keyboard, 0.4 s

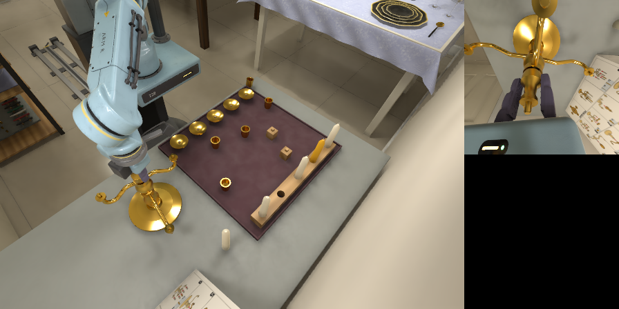R -193 495 287, 1 100 0, 87 0 -50, 31. Camera 684, 2 82 58, 100 -2 0

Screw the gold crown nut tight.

> a10 s6 e45 j1 x31
